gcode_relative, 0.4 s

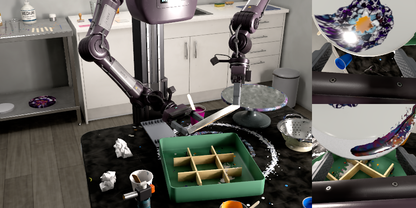R 491 -124 178, 94 26 -22, 29 -95 8, 110. L 594 -25 293, 35 -30 -89, -64 61 -46, 110. Base. Camera 1480 -822 819, -80 43 -41, 48 87 -2

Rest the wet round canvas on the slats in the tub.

T1 G91 G1 X-0.1 Y1.5 Z0.3 A1.2 B0.8 C0.3 S110.0
T2 G91 G1 X0.2 Y-0.6 Z0.6 A1.1 B0.3 C-0.1 S109.9
